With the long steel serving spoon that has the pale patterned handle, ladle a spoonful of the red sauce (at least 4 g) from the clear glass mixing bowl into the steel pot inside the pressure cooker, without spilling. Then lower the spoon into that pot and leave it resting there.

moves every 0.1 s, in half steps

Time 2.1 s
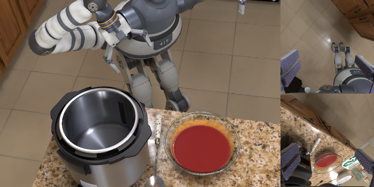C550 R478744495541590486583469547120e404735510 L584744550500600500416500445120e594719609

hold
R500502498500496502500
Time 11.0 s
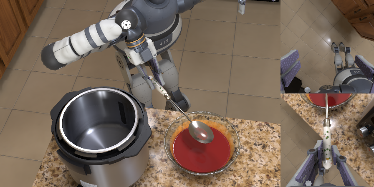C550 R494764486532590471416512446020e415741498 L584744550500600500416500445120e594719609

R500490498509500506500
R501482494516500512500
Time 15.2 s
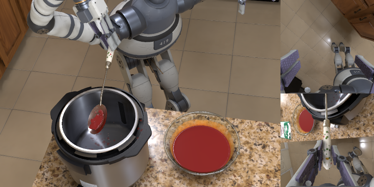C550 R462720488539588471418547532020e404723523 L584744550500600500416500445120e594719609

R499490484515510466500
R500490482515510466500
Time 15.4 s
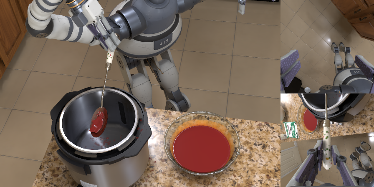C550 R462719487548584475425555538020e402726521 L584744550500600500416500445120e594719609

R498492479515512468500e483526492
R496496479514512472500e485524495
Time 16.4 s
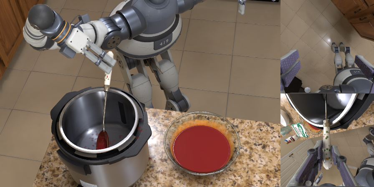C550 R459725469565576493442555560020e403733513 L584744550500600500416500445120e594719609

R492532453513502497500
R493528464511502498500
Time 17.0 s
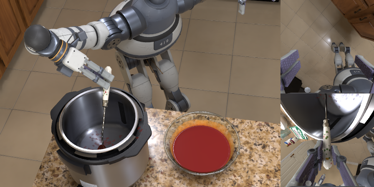C550 R458731461566575498443551564020e406735508 L584744550500600500416500445120e594719609

R500502500502500500500
R500500500
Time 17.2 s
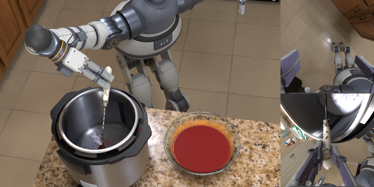C550 R458731461566575498443551564020e406735508 L584744550500600500416500445120e594719609

hold
hold
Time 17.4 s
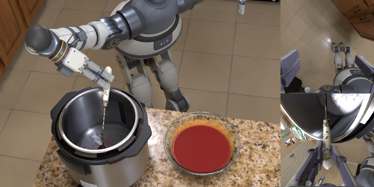C550 R458730461566575498443551564020e406735508 L584744550500600500416500445120e594719609

hold
hold
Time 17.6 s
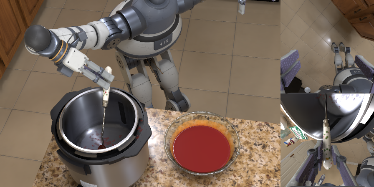C550 R458730461566575498443551564020e406735508 L584744550500600500416500445120e594719609

hold
hold
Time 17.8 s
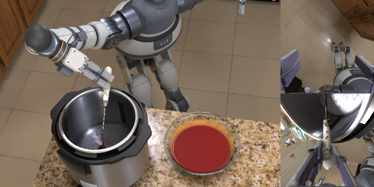C550 R458730461566575498443551564020e406735508 L584744550500600500416500445120e594719609

hold
hold
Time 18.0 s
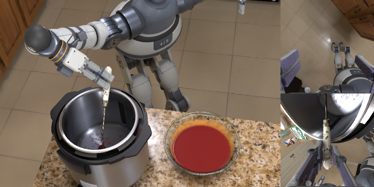C550 R458730461566575498443551564020e406735508 L584744550500600500416500445120e594719609

hold
hold
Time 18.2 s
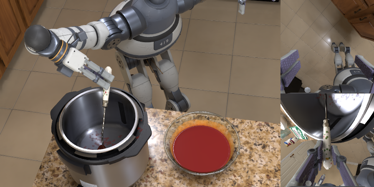C550 R458730461566575498443551564020e406735508 L584744550500600500416500445120e594719609

hold
hold
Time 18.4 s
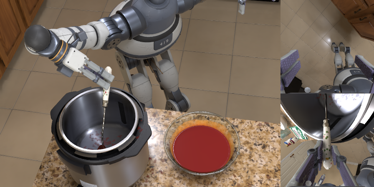C550 R458730461566575498443551564020e406735508 L584744550500600500416500445120e594719609

hold
hold
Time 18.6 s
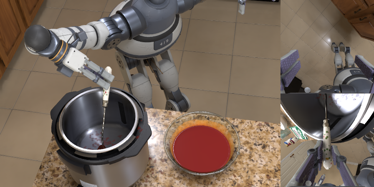C550 R458730461566575498443551564020e406735508 L584744550500600500416500445120e594719609

hold
hold
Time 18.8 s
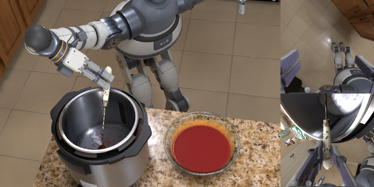C550 R458730461566575498443551564020e406735508 L584744550500600500416500445120e594719609

hold
R500502500502500498519
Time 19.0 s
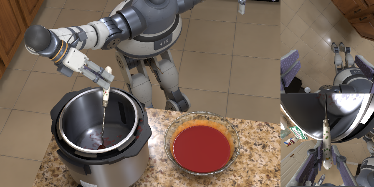C550 R458730461566575498443551564020e406735508 L584744550500600500416500445120e594719609

hold
hold
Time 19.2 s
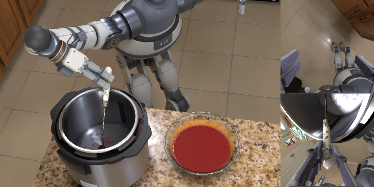C550 R458731461566575498443551565028e406735508 L584744550500600500416500445120e594719609

R500500500502500500500
hold
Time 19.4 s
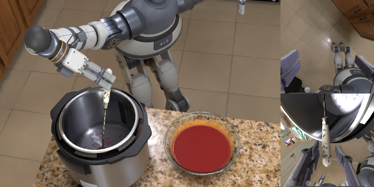C550 R458731461566575499443551565039e406735508 L584744550500600500416500445120e594719609

hold
hold
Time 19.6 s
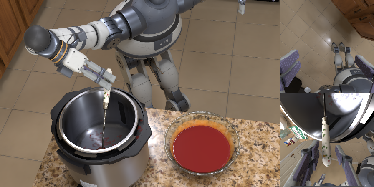C550 R458731461566575499443551565039e406735508 L584744550500600500416500445120e594719609

R502492502
R502482509498500502500
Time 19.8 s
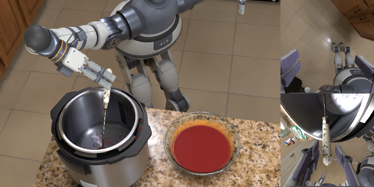C550 R458729461566575499443551565039e407734508 L584744550500600500416500445120e594719609

R503466517494500501503
R505452526492500500514
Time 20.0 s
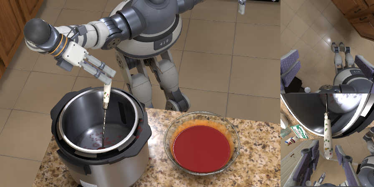C550 R458725463566575497443552563040e407733509 L584744550500600500416500445120e594719609

R507442542487500501500
R511440555483500504523
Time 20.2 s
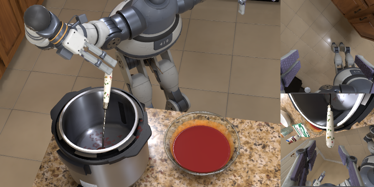C550 R459719468565576493443555561057e408730511 L584744550500600500416500445120e594719609

R513438562481500504500
R512442560483500504506
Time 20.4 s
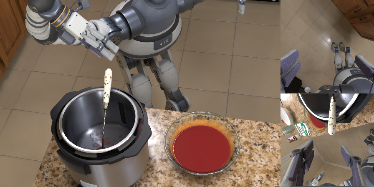C550 R460712475564576487442558557069e408727514 L584744550500600500416500445120e594719609

R509458545487500503500e500476527
R505476526492500500500e498484518
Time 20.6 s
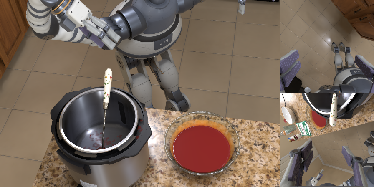C550 R461709479563576483441560554070e408724517 L584744550500600500416500445120e594719609

R502490511
R501498504500498500500
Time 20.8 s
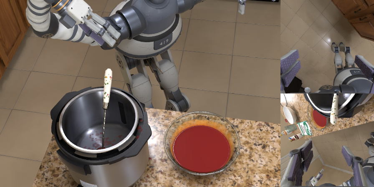C550 R461708480563576483442561554070e408723518 L584744550500600500416500445120e594719609

hold
R500500500
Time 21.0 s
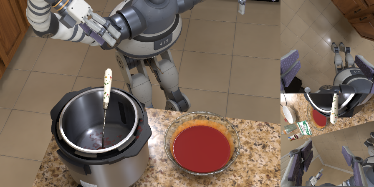C550 R461708480563576483441561553070e408723518 L584744550500600500416500445120e594719609

hold
hold
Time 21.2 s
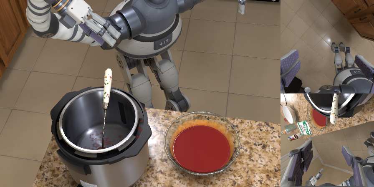C550 R461708480563576483441561553070e408723518 L584744550500600500416500445120e594719609

hold
hold
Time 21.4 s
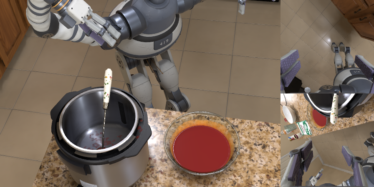C550 R461708480563576483441561553070e408723518 L584744550500600500416500445120e594719609

hold
hold
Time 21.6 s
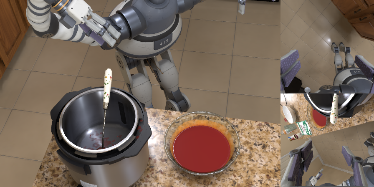C550 R461708480563576483441561553070e408723518 L584744550500600500416500445120e594719609

hold
hold
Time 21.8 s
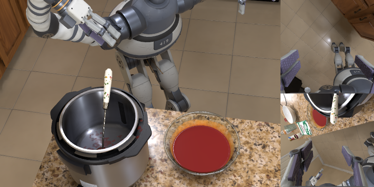C550 R461708480563576483441561553070e408723518 L584744550500600500416500445120e594719609

hold
hold
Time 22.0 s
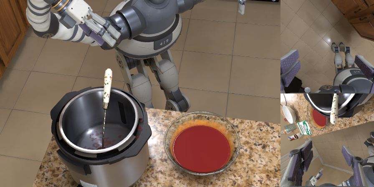C550 R461708480563576483441561553070e408723518 L584744550500600500416500445120e594719609

hold
hold
